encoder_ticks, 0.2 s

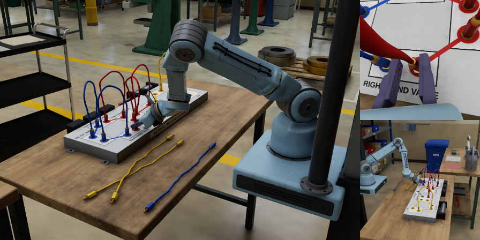R joints -42 57 -43 124 -3 -66 -120, 620 109 72, 81 22 -54, 26 -96 1, 26. Torso joints 569. Base. Camera -180 1164 685, 46 -79 -42, -86 -50 1
1566,2698,1560,3464,2011,1292,685,26,569,0,0,2048

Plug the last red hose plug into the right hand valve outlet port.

1566,2654,1544,3495,1955,1294,686,26,569,0,0,2048
